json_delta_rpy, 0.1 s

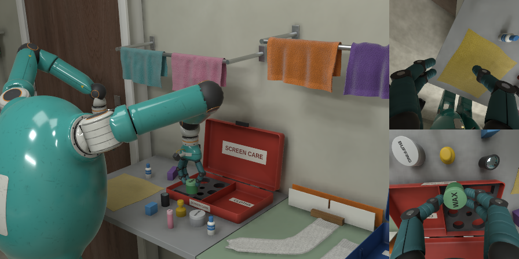R 447 -188 103, 0 0 -100, 0 100 0, 37, tips 0 -27 145, 12 27 146, -12 27 146. L 404 271 154, 1 0 -100, 45 -89 0, 70, tips 0 44 146, 12 -43 147, -12 -43 147. Base. Camera -788 -1342 846, 70 64 -31, 67 -74 -4

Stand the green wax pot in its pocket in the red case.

{"right": {"position": {"x": 17.8, "y": 2.2, "z": -6.4}, "grip": 0.17}}
